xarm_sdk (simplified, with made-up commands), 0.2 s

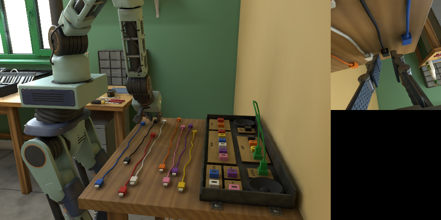R 311 121 32, 0 77 -64, -100 1 0, 24. Base. Camera 542 -921 384, -17 94 -29, 98 17 -1
arm.set_servo_cartesian([310.9, 120.6, 32.3, 179.9, 50.2, -90.4])
arm.set_gripper_position(147)
base.move(0.0, 0.0, 0.0)

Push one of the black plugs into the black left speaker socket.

arm.set_servo_cartesian([311.0, 127.3, 24.7, 180.5, 50.2, -90.0])
base.move(0.1, -0.2, 0.0)
